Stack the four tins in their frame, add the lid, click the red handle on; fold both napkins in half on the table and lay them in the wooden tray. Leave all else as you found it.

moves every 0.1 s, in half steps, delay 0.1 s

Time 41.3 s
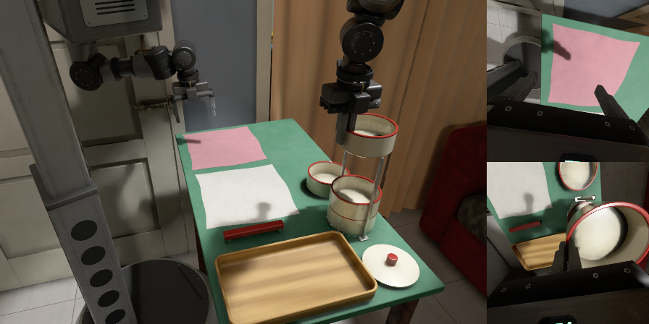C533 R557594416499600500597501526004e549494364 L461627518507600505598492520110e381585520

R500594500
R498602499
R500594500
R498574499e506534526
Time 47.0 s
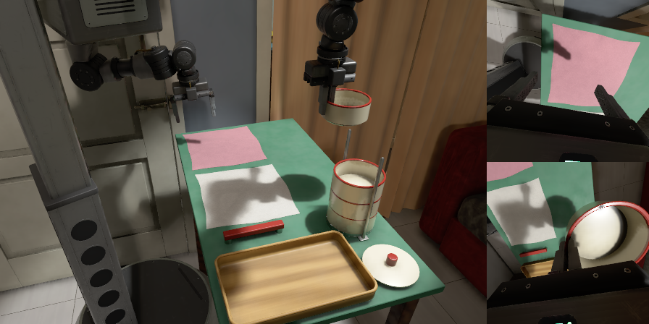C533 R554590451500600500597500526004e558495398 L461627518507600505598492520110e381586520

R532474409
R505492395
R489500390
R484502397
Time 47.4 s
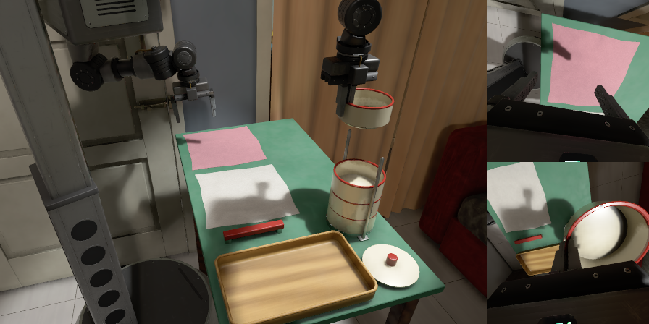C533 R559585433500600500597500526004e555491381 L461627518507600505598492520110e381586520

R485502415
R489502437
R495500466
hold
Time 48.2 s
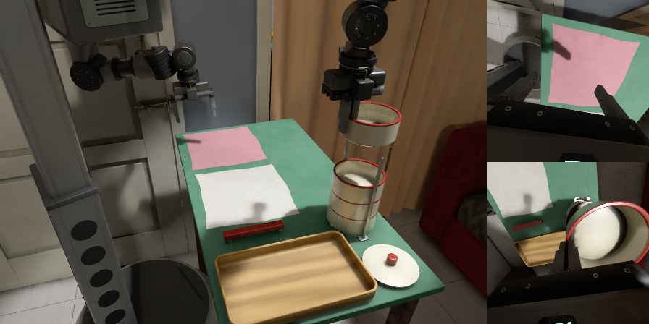C533 R557586417500600500597500526004e548492362 L461627518507600505598492520110e381586520

R500538497e504508508
R500554497
R500560500
R500570500
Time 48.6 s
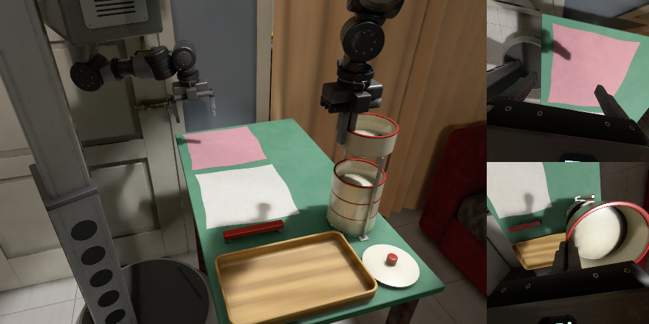C533 R557594416500600500597500526004e549494364 L461627518507600505598492520110e381586520

R499578502
R499566502
R500546500
R500528500
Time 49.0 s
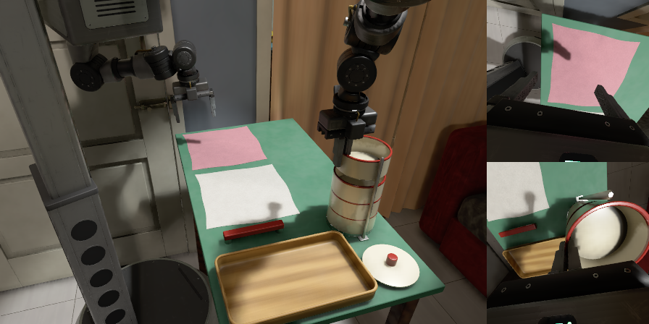C533 R557608416500600500597501526004e550501368 L461627518507600505598492520110e381586520

R498524499501500498516
R499514502
R500506500
hold
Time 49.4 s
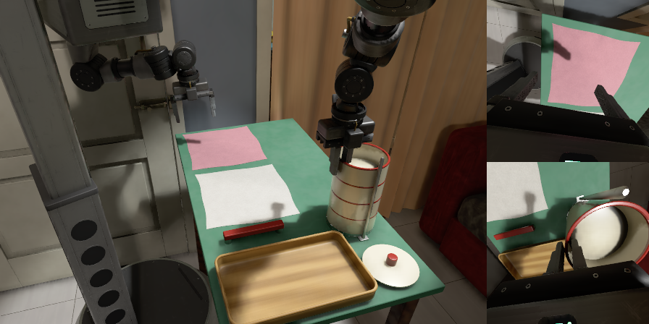C533 R557612416500600500597500526020e550504369 L461627518507600505598492520110e381586520

hold
hold
R500474500
R500446500500500500524
R502418494e493452475
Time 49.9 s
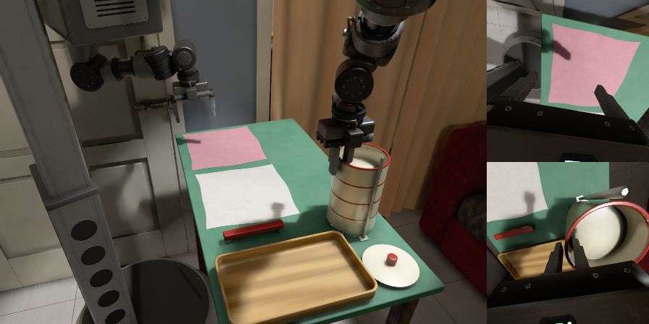C533 R557611416500600500597500526020e550503368 L461627518507600505598492520110e381586520

R504412481e488450466
R515438446
R525480414
R535514394
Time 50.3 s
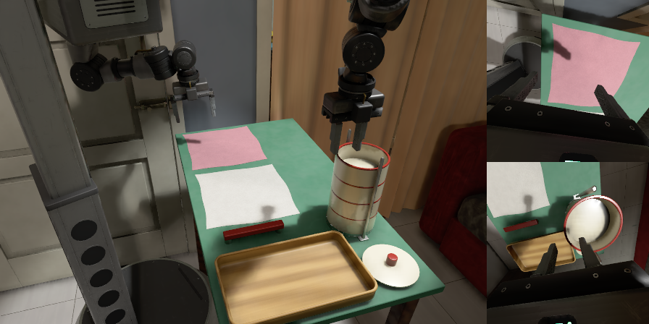C533 R558595412501600501596499526044e547495360 L461627518507600505598492520110e381586520

R540534398
R547554415
R552570436
R555584459
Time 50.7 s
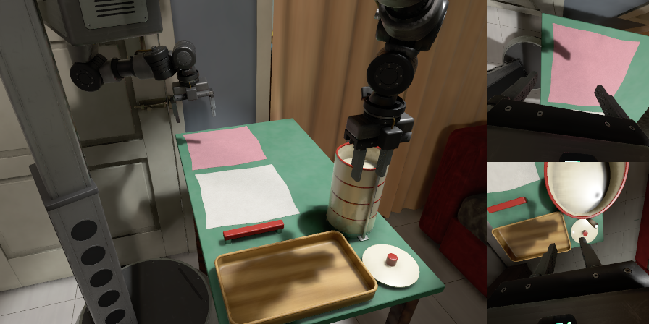C533 R566601392500600501597500526044e540497349 L461627517507600505598492520110e381586520

R556592471
R555594479e532544561
R550590479
R539572487
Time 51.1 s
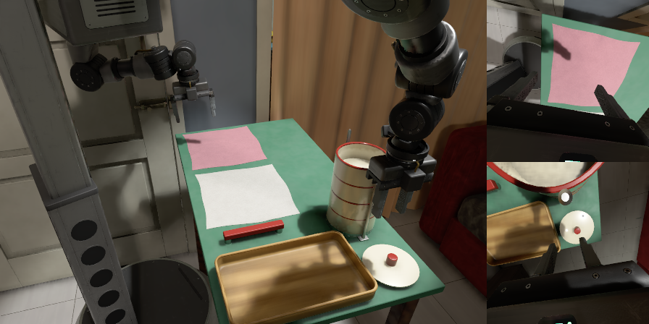C533 R577619385499600500597500526044e545504358 L461627518507600505598492520110e381586520

R526556492
R514542498
R507536498
R503522500
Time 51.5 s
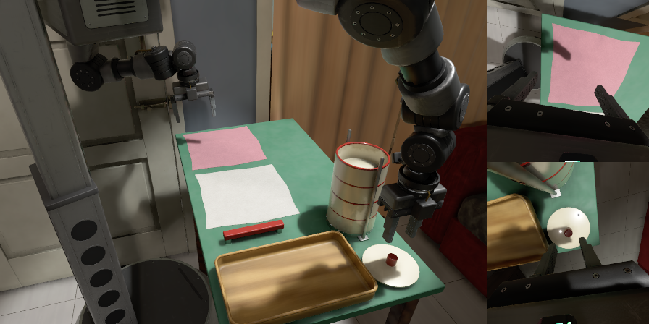C533 R583632382500600500596500526044e548513366 L461627518507600505598492520110e381586520

hold
hold
hold
hold
hold
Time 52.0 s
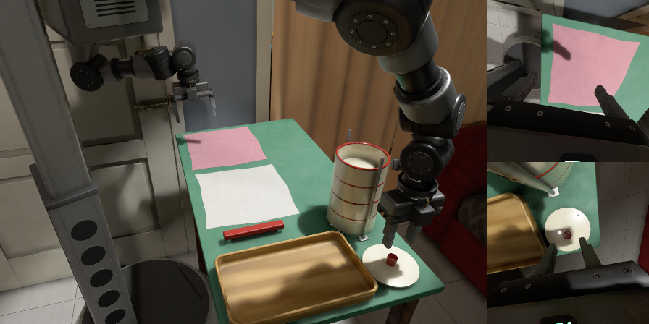C533 R584634382500600500597500526044e548515368 L461627518507600505598492520110e381586520

R500526500
R500552500
R498564499
R500556500
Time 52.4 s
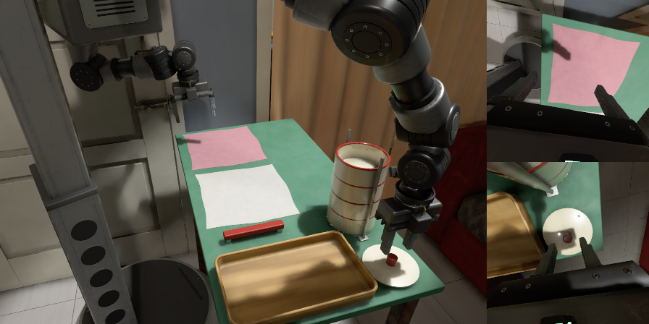C533 R584641382500600501597500526044e548519371 L461627518507600505598492520110e381586520

R500544500
R499534502
R500526500
R500524500
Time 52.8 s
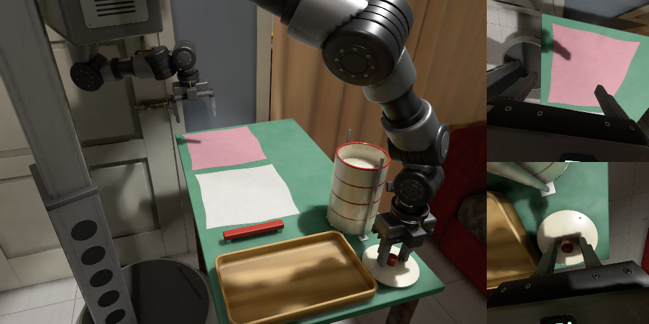C533 R584650382500600500597500526044e546528376 L461627518507600505598492520110e381586520

R500516500
R500516500500500500460
R500516500499500502460
R500516500500500500460
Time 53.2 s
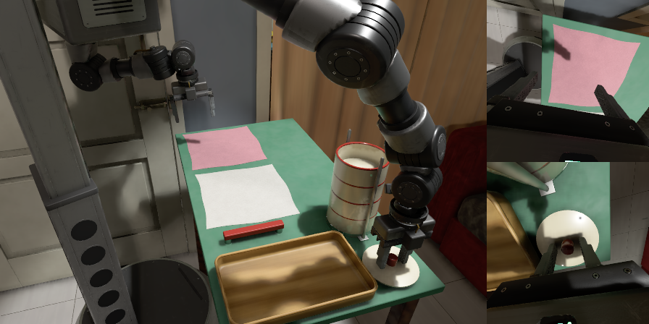C533 R584650382500600500597500526044e546530378 L460627518507600505598492520110e381586520

R502518501500500500462
R504504498500500500504
hold
hold
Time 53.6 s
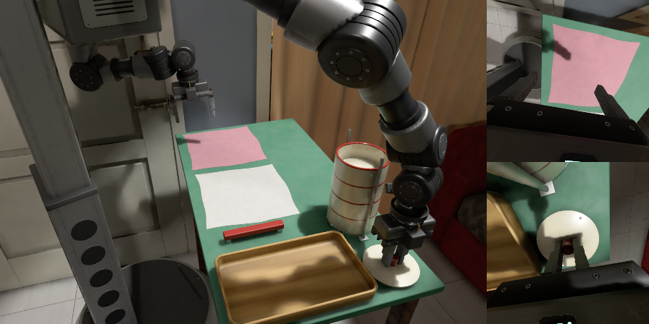C533 R584650382500600500597500526023e546530378 L461627518507600505598492520110e381586520

hold
hold
R500504500500500500517
hold
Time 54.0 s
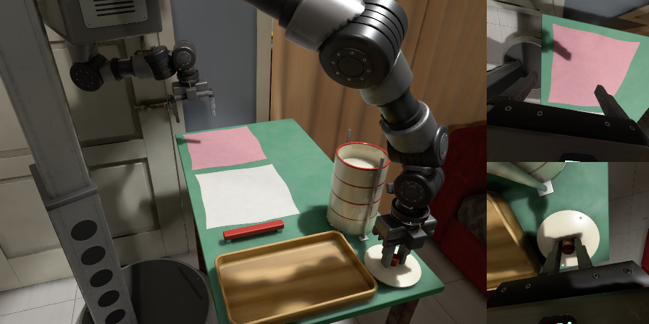C533 R584650382500600500597500526034e546530378 L461627518507600505598492520110e381586520

hold
hold
R498502499
R498492499
R498480499
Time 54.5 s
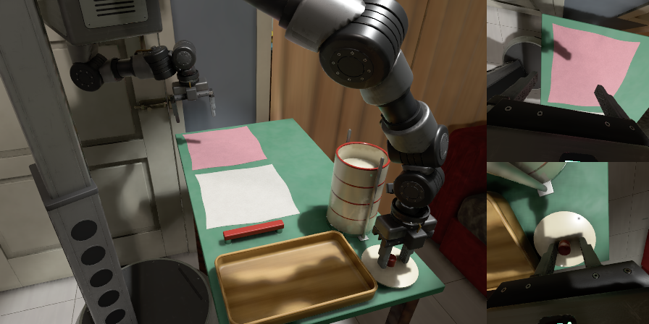C533 R584650382500600500597500526044e546530378 L461627518507600505598492520110e381586520

R501460498
R500444500
R500436500
R499438502
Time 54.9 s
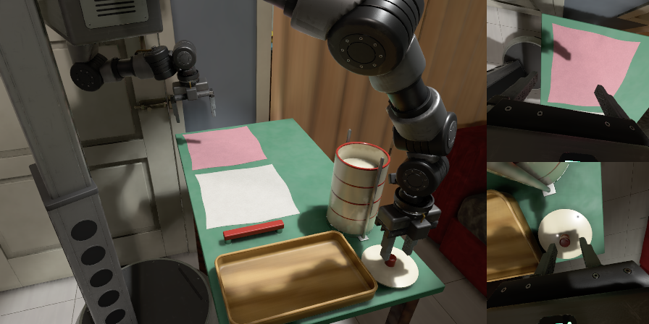C533 R584642382500600500597500526044e547523373 L461627518507600505598492520110e381586520

R500458500
hold
hold
hold
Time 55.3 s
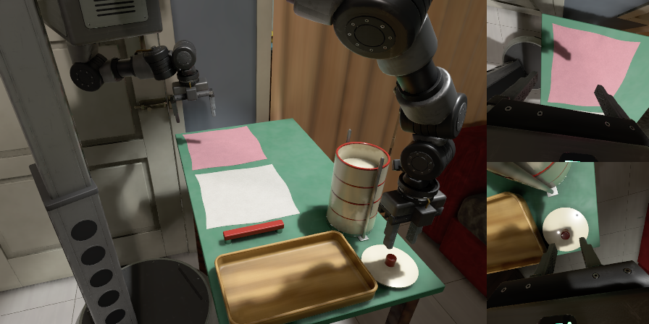C533 R584635382500600500597500526044e547516368 L461627518507600505598492520110e381586520

R494526501
R488552499
R488564499
R497556498
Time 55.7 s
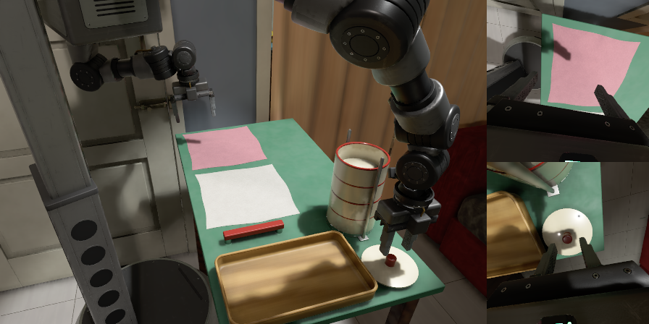C533 R583641382500600500597500526044e547520370 L461627518507600505598492520110e381586520

R500544500
R500534500
R499528502
R499526502
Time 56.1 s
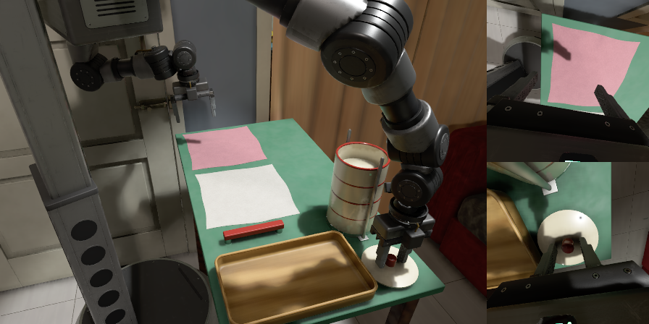C533 R583650382500600500597500526044e546528375 L461627518507600505598492520110e381586520

R500520500
R500520500499500502460
R498520499499500502460
R498520499500500500460
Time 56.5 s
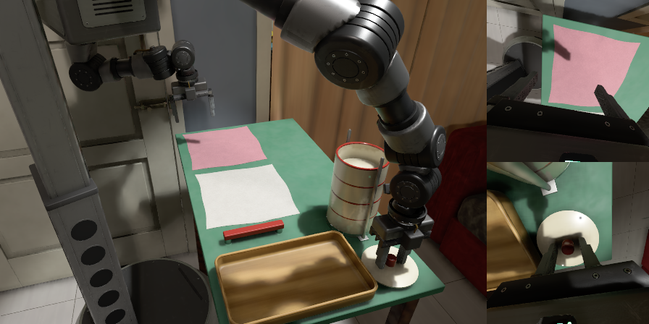C533 R583650382500600500597500526033e545531377 L460627518507600505598492520110e381586520

R497520498500500500473
L504500498
hold
R500520500
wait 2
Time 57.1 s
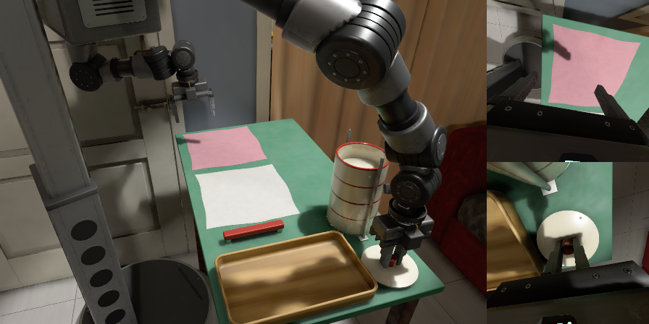C533 R583650382500600500597500526021e545530377 L460627518507600505598492520110e381586520

R500494500
R500464500e511454475
R503422500
R498392499
R496378499
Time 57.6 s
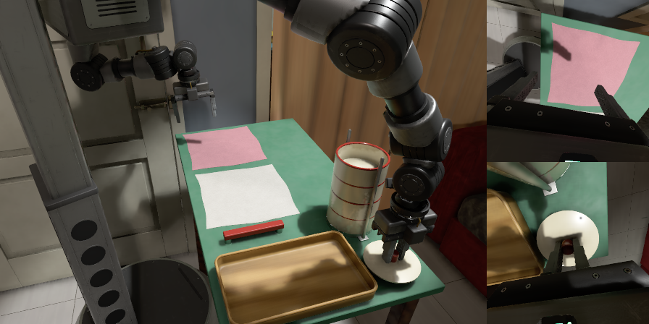C533 R583644382500600500597500526020e547522372 L462627518507600505598492520110e381586520

R496380502
R500382500
R503386500
R503384502
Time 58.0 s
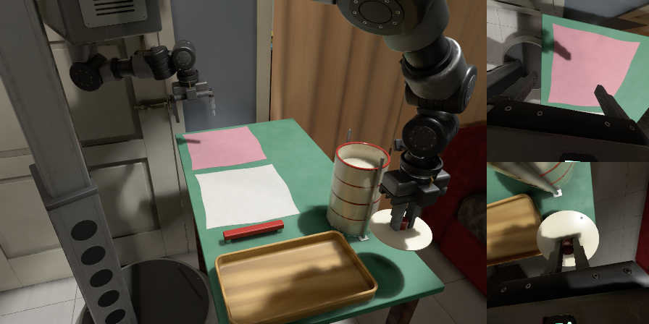C533 R583620382501600500597499526020e545506360 L461627518507600505598492520110e381586520

R505384506e488448469
R514388518
R525396533
R521422563
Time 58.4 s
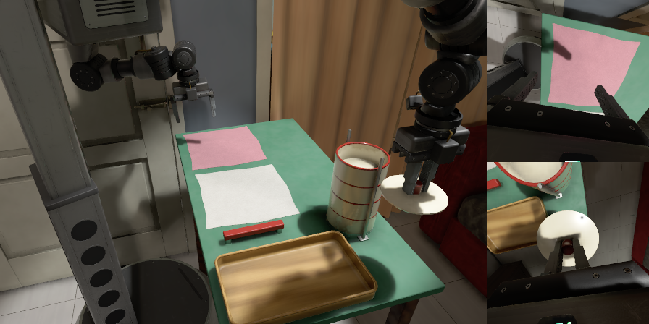C533 R584597383501600500597499526020e542495352 L461627518507600505598492520110e381586520

R506452586
R477480599
R452496599
R438506596e520498537
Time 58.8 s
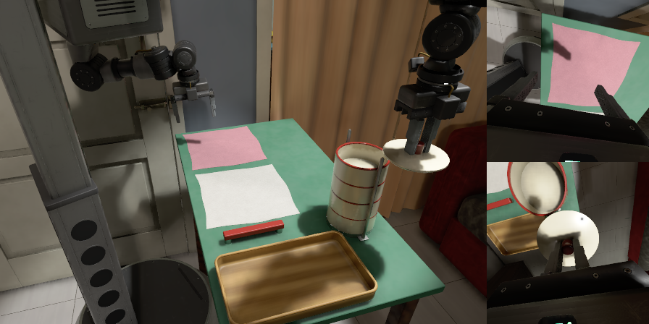C533 R585586398500600499597500526020e546492359 L461627518507600505598492520110e381586520

R435510592e523498544
R447510575
R460508558
R479504532
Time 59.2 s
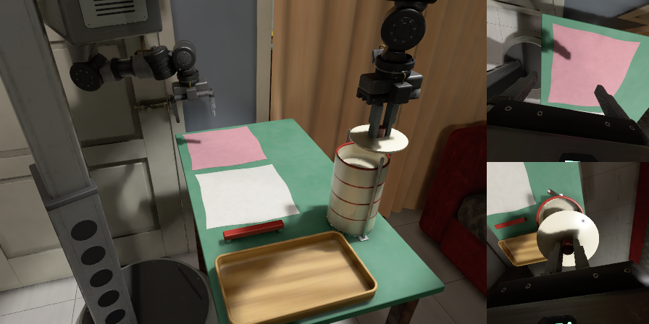C533 R573588416500600499597500526020e550492367 L461627518507600505598492520110e381586520

R492500511
hold
hold
hold
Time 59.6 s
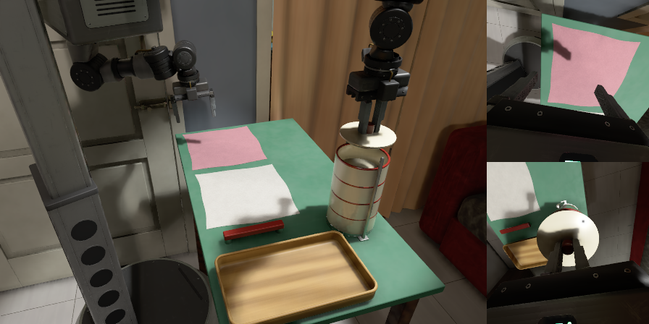C533 R571588420500600500597500526020e551492370 L461627518507600505598492520110e381586520

hold
R499516502
R497532500
R497540498
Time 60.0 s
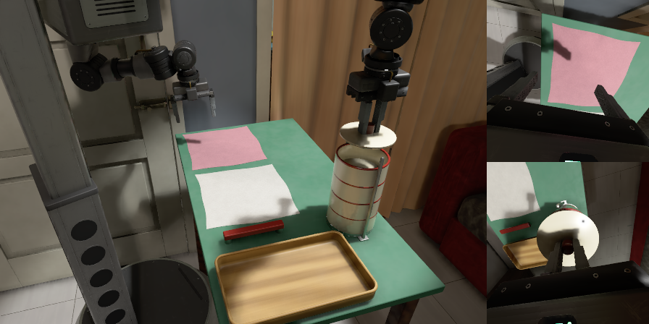C533 R571589420500600500597500526020e551493370 L461627518507600505598492520110e381586520

R498534499
R500528500
R500522500
R500522500
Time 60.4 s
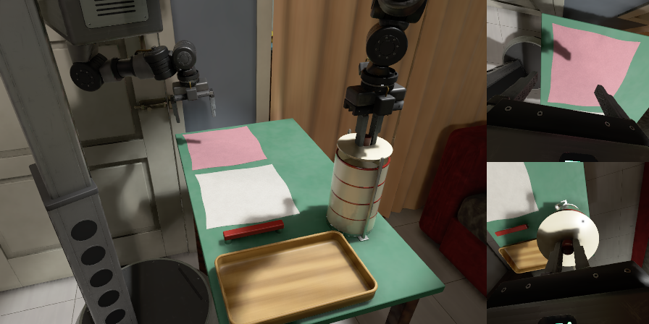C533 R570596420500600500597500526020e552496371 L461627518507600505598492520110e381586520

R497520500
R497520500
R500518500500500500510
R502508501500500500506
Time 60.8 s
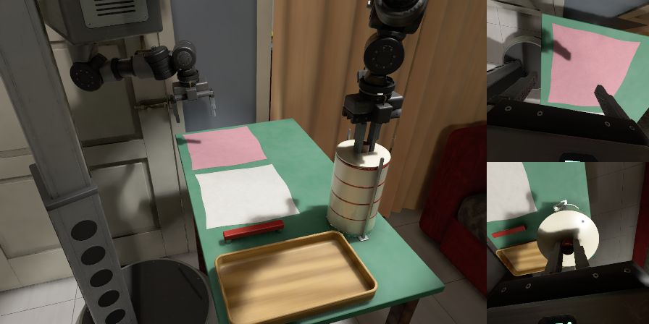C533 R570601420500600500597500526020e552499372 L461627518507600505598492520110e381586520

R500504500
hold
hold
R501504498
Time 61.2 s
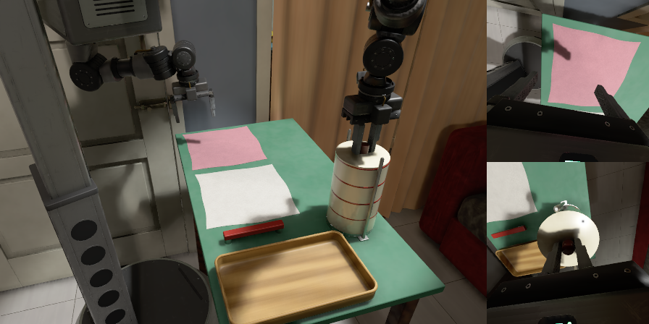C533 R570601420500600500597500526026e552499372 L461627518507600505598492520110e381586520

hold
hold
hold
hold
R498476499500502500510
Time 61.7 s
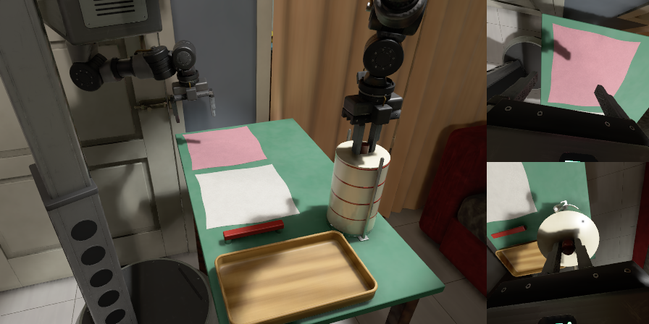C533 R570601420500600500597500526026e552499372 L461627518507600505598492520110e381586520

R493452500500506500500
R472444504500518500500e496470485
R446458505500532500500
R435478504500540500500
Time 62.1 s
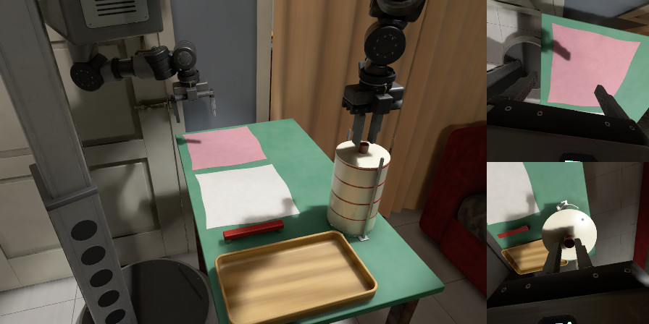C533 R568594420500600500598500521026e551495370 L461627518507600505598492520110e381586520

R437498498500542500500
R442518492499540502500
R444530489499540502500
R445538487500540500500
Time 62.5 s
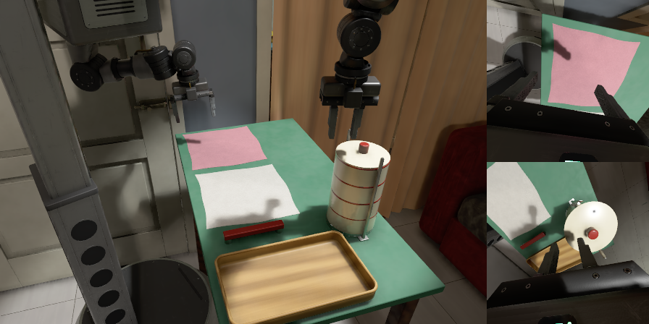C533 R555592420500600500600500493036e550496367 L461627518507600505598492520110e381586520

R443542486500542500500
R445542484502542501500
R443544483502542501500
R443546483500540500500
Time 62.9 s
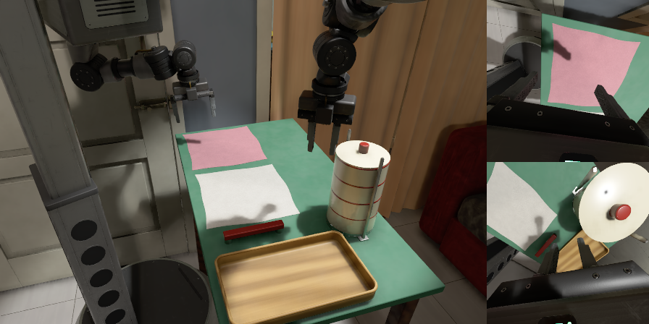C533 R544600418500600500594500465036e549501365 L461627518507600505598492520110e381586520

R445546484500540500500e496528502
R446544485500540500500e496528502
R446544485500540500500e496528502
R445544484500540500500
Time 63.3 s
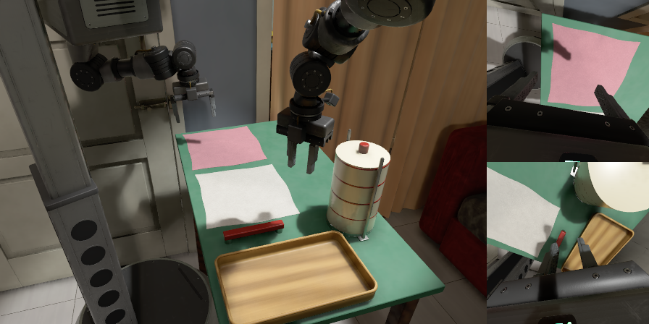C533 R533610414500600500580500440036e548507365 L461627518507600505598492520110e381586520

R445544484500540500500
R443546483502542501500
R445546484502542501500
R446544483500540500500
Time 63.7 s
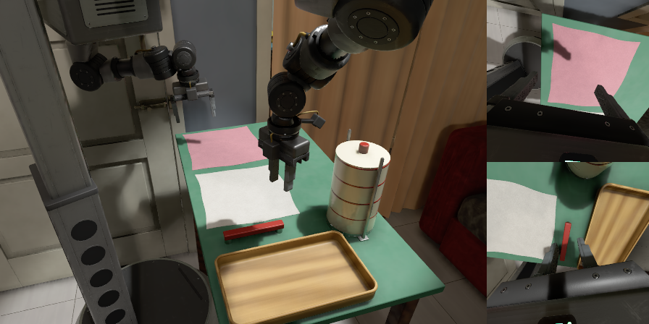C533 R522619411500600500559500420036e547514365 L461627518507600505598492520110e381586520

R447542484500538500500
R455540487500532500500
R464536491500526500500
R475534494500518500500e494526508
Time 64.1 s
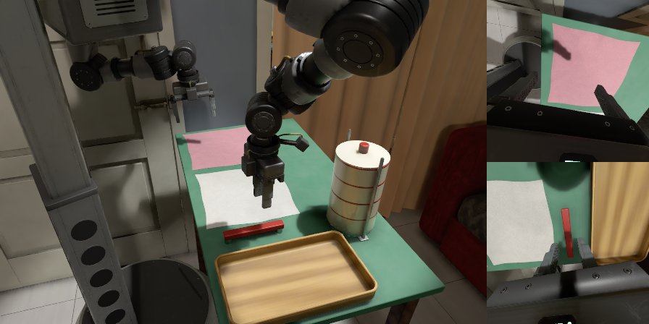C533 R512628408500600500536500407036e544522365 L461627518507600505598492520110e381586520

R484534495500512500500
R494522498
hold
hold
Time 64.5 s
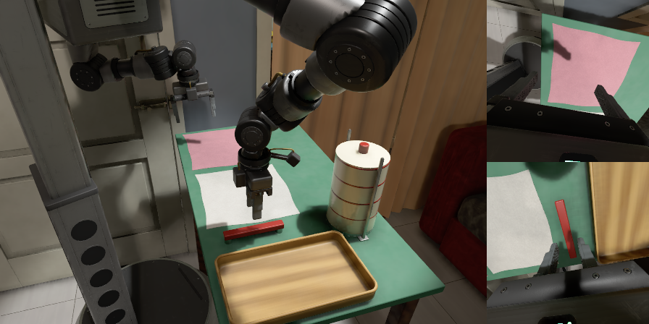C533 R508634407500600499527499404036e543527366 L461627518507600505598492520110e381586520

R500500500
hold
hold
R500524500
R498548499
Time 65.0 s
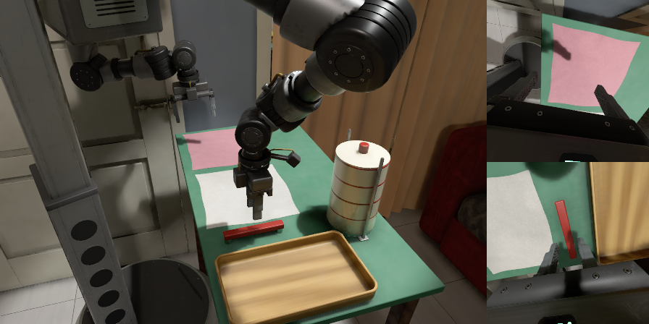C533 R508634407500600500527500404036e543527366 L461627518507600505598492520110e381586520

R497564498
R498564499
R500552500
R499536502e497520515
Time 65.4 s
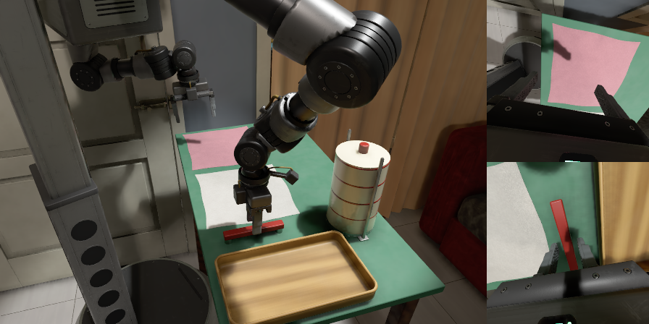C533 R508647407500600499527499404036e541533369 L461627518507600505598492520110e381586520

R499518502
hold
R501500498
R501500498500500500464
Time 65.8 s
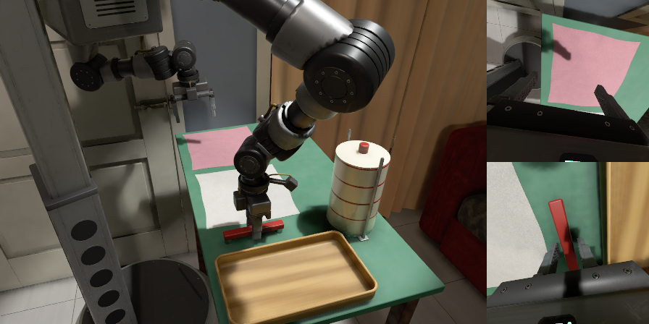C533 R508650407500600500527500404036e540536371 L461627518507600505598492520110e381586520

hold
hold
hold
hold
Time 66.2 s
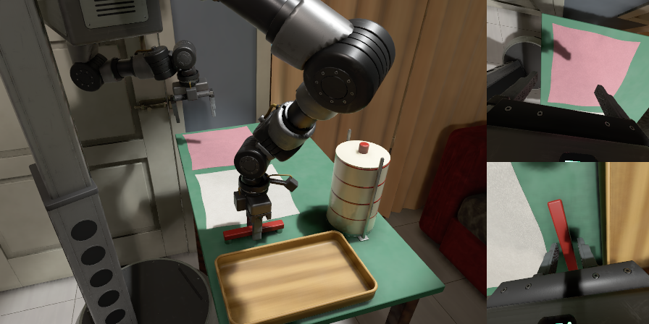C533 R508650407500600500527500404032e540536371 L461627518507600505598492520110e381586520

hold
hold
hold
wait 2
R509480501500492500500
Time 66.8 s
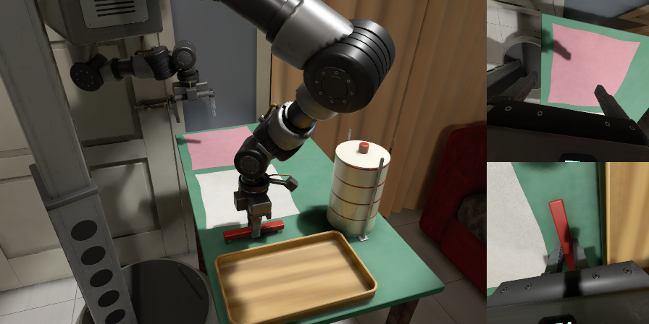C533 R508650407500600500527500404019e540536371 L461627518507600505598492520110e381586520

R521458505500484500500
R536442512500472500500
R545436516500464500500
R550434517500460500500
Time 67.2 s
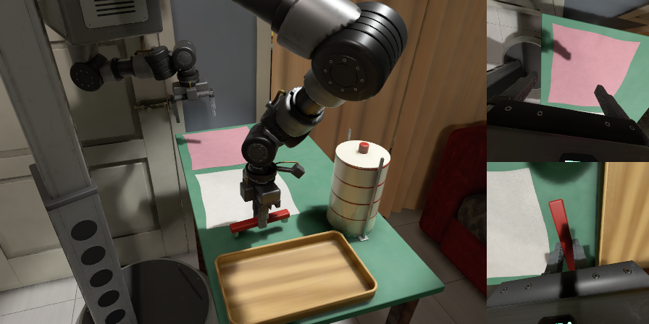C533 R513642408500600500541500409019e542531369 L461627518507600505598492520110e381586520

R551434515500460500500e522444501
R553434516500460500500
R554434515500460500500
R551434515500460500500
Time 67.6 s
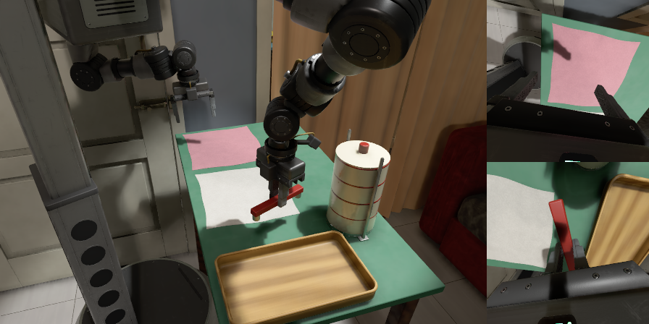C533 R524628411500600500564500423019e546519368 L461627518507600505598492520110e381586520

R551434515500460500500
R551432515498460499500
R553434516498460499500
R553434516499460502500
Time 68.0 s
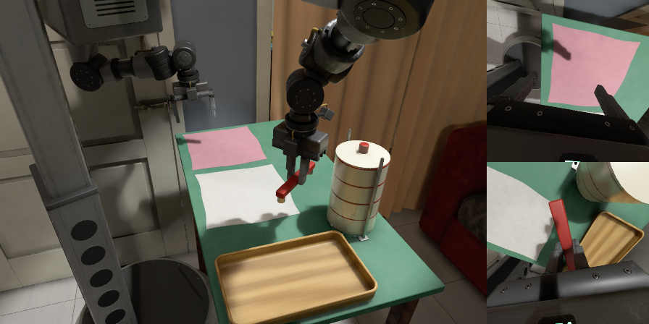C533 R534615414500600500583500444019e548510366 L461627518507600505598492520110e381586520

R551434518499460502500
R551434515500460500500e506454505
R551434515500460500500
R554436515500460500500
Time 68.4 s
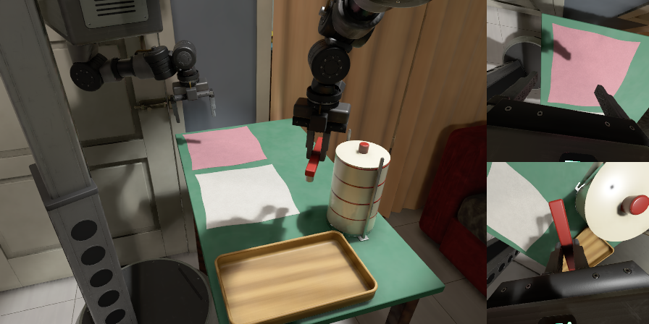C533 R544602417500600500595500470019e549501366 L461627518507600505598492520110e381586520

R554440515500460500500
R556450511498460499500
R563460509498460499500
R568474505500460500500
